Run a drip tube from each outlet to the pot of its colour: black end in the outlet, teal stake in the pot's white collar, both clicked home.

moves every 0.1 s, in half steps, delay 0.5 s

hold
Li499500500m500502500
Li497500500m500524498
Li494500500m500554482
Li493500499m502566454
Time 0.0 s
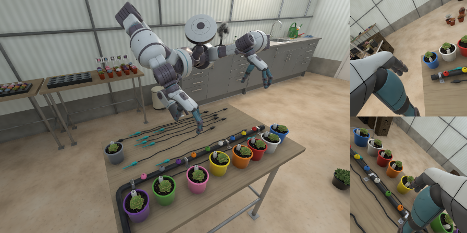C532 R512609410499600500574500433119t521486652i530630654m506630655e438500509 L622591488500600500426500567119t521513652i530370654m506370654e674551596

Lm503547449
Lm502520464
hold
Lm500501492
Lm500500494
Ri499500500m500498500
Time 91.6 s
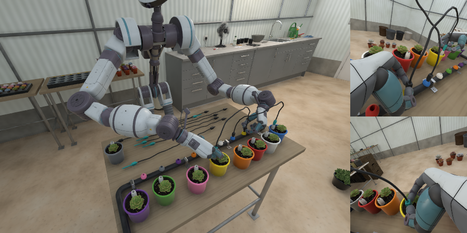C532 R541630381567565536545503411000t521542633i528570635m509556578e386590425 L598644434428569489488504599000t527456633i527429635m509444578e584628564

R502510500 L500498498
hold
hold
hold
hold
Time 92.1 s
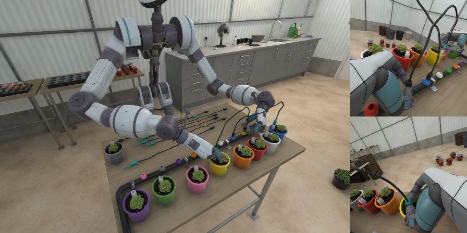C532 R542630381567565536545503411001t521542633i528570635m509556578e386591426 L597644434428569489488504599000t525456632i527429635m509444578e583629564

hold
hold
hold
Lt502487494i502514493
R502508502 L498500498t500500499i500501500
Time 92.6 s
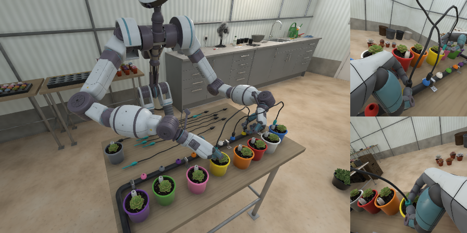C532 R542630381567565536545503411001t521542633i528570635m509556578e386591425 L598644434428569489488504599000t525455632i527429635m509444578e583629564

Lt500501500i501500500
R502506500 L500496498i500499500
L502484498t500500499
L502470498i500499499
L504462497t500504500i500495499m500500501
L504464497t500507500i499493499m500501506
L502478500t500506501m500501507
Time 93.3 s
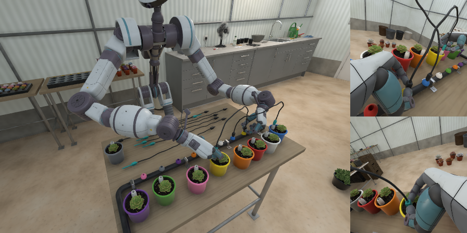C532 R542630381567565536545503411001t521542633i528570635m509556578e386591426 L597644434428568489488504599002t524458633i527427636m509444578e583628564

L500492500t500502501m500500507
Li500500501m500500507
Lm500500507
hold
hold
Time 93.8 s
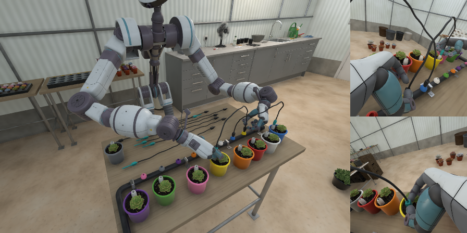C532 R542630381567565536545503411000t521542633i528570635m509556578e386591425 L598636433428569489488504599009t524463632i526421635m509445582e586627564

Lm500500501
L502504500
hold
hold
hold
L493502497t500497500i500504500
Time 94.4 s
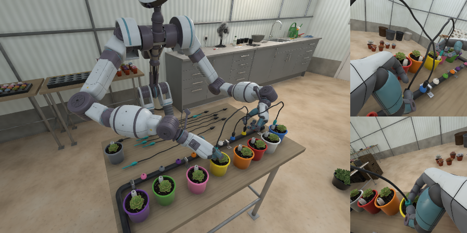C532 R542630381567565536545503411000t521542633i528570635m509556578e386591425 L598635433428568489488504599010t524464633i526420636m509445592e586627564

L489502494t500496500i500505500
L491504493t500496500i501505500
L497504496t500497500i501506500
L500504500t500498500i501505500
L500504500t500497500i501505500
L502506502t500496500i501505500
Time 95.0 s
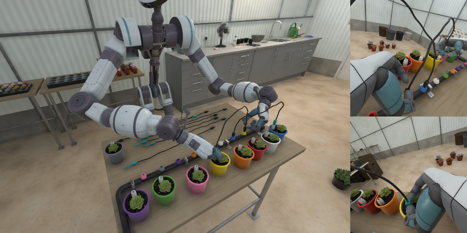C532 R542630381567565536545503411000t521542633i528570635m509556578e386591425 L597636433428568489488504599009t524463633i526421636m509445592e586627564

L504510501i500505500
L502514502t499496500i500505499
L500520500t498496500i500505499
L498526500i500501500
L498530498t499497498i501504498
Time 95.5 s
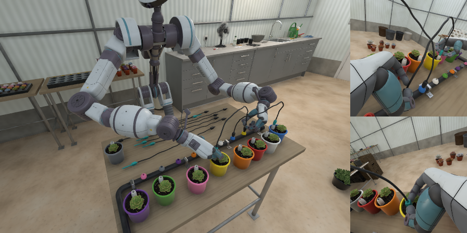C532 R542630381567565536545503411000t521542633i528570635m509556578e386591425 L596636433428568489488504599000t525458633i528430636m509445592e585627563

R502506500 L498534498500500500500t498496498i501505497m500500498
R502506500 L498536498t497496498m500500497
L498534498t497495499i501506498m500501497
L498534498t497494499m500501497
Li501506498
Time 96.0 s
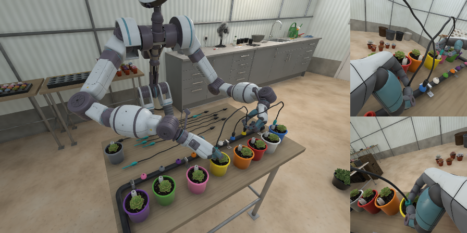C532 R542630381567565536545503411000t521542633i527570635m509556578e386591426 L597637433428568489488504599000t527455633i528434636m509445592e585627564

L498530498
L500516498t497493498i501507497
L500502498
L502500498t497492498i501508497m500499499
Lt498491497i501509496
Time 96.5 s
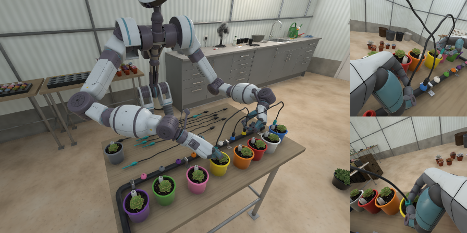C532 R541630381567565536545503411000t521542633i527570635m509556578e386591426 L597639433428569488488505599000t528456631i528434634m509446589e584628564

Lm500500499
L500502500t498490496i501510495m500500499
Li502510494
Lt498489495i502511494m500500499
Lt499488495
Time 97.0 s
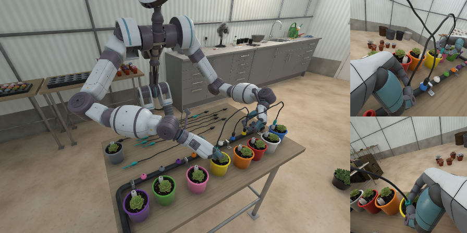C532 R542630381567565536545503411000t521542633i528570635m509556578e386591425 L597639433428569489488504599000t528455632i528434635m509446588e585628564

Rt503514493i502488493 Lt498490495i502509494
R498504498t500499500i500499500 L500502498t498498498i501500497m500500503
Ri500501500 Lt497507500i499489499m499499504
Rt500499500 L502500498t497510501i498485500m499500507
R500504500t500499500i500501500 Lt497510501i498486501
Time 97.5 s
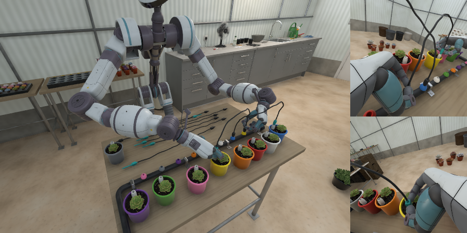C532 R542630381567565536545503411000t521542633i527570635m509556578e386591425 L597638433428569488488504599000t527455633i528434635m509445586e585628564

Ri500501500 Lt498508502i499494501m500500502
Rt500495500i499505500m500500501 Lt499503500
Rt502493500i499510499m500499506 Lt500499500
Rt503495500i499509499m500500507
Rt503499500i500504500m500500507 Lm500500501
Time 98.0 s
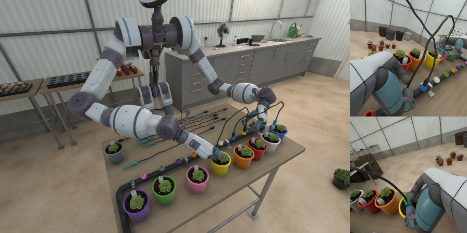C532 R542630381567565536545503411002t521541633i527572635m509556578e386591425 L597638433428569488488504599007t525461633i526422635m508445592e585627564

Ri500500501m500500507
Rm500499506
R500504500m500499505
hold
hold
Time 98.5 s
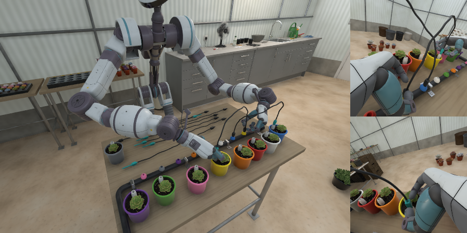C532 R542630381567565536545503411013t523535633i526582635m509555584e386591425 L597638433428568488488504599013t524465633i526418635m508445592e585627564

Rm500500501
hold
R496498499t500501501i500499500 L502498502500500498500i500501500
R482480491497500507500t500501500i500497499 L517478503503498491500t500499499i500502499m500500499
R465460484492500515500i500499500 L532460507507496483500t501494498i501506498m500500497
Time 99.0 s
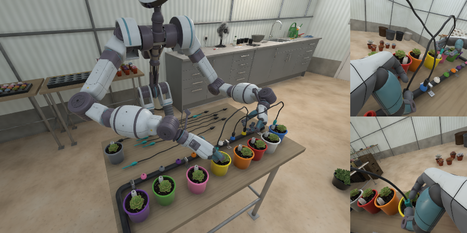C532 R542630381567565536545503411011t524536633i526581636m509554593e386591426 L597638433428568488488504599012t524465633i526418635m508445593e585627564

R455456483486498525500 L533452513510494474500t501500500i500501500m500501500
R448474491481498532500 L522466521513492467500t501496499i501505499m500500498e532474523
R435492497480498536500 L512472536514490463500t500502501i500498501m500500502e529478540
R417500500478498538500e458450493 L504474550516490461500m500500501e527476554
R405508502480496538500 L497478563516492461500i499497501e525474565
R399510505480496536500 L489482567514492463500
R396516507480498538500 L480492560514492463500
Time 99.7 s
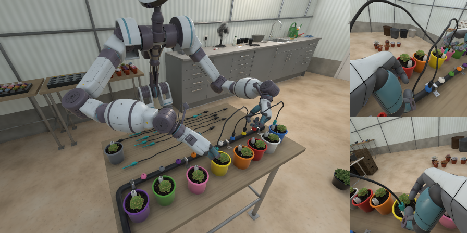C532 R534624378558575532545503411010t524537633i526580635m509554593e383585424 L602632435438578490485501599007t525462632i526422634m508446592e590623565

R394520510480498538500 L468500550516492463500
R394520512480498538500 L455506536516492463500
R393524514480496538500 L444512530516492463500
R394528518480496538500e452472516 L435518521516492463500
R394528518480498538500e456472518 L430520516516492463500
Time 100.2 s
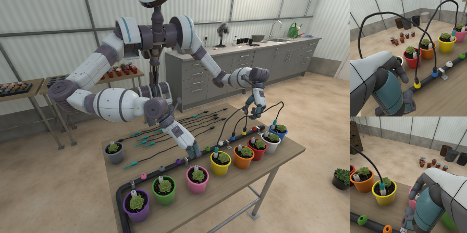C532 R511626378531594517546501411010t524537633i526580635m509554593e372574423 L604627449468595496476496597010t524463633i526420635m508446593e597617579

R397530517480498538500 L425526511516492463500
R401528517480498538500 L422528505516492463500
R406534518480498538500 L415538502516490463500
R412532517478498538500 L412538497516490461500
R418532516480498538500 L412540495516492461500
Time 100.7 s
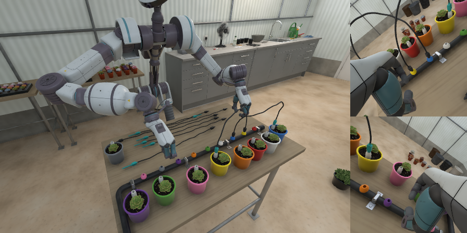C532 R483631381500600500547500412010t524537633i526580635m509554593e359567427 L593630458501600507467493594010t524463633i526420635m508446593e598616585

R423532515480498538500 L414540492516492463500
R435530513482498536500e498506502 L426538492517492467500
R445528511483498531500 L440532492515492469500e439538441
R459528509483498529500 L459530495513494469500e406554469
R473534509483498529500 L473534496513494469500e395556491
